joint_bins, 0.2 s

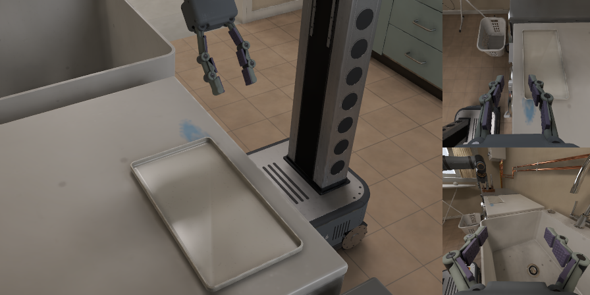R joints 20 33 29 115 -95 56, 482 -333 174, 39 91 -13, 92 -39 1, 106. L joints 6 4 89 -35 -94 88, 454 386 146, -1 64 -77, 100 2 0, 50. Torso joints 945. Camera 820 1015 592, -37 -68 -63, -88 48 0

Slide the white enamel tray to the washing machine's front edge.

done
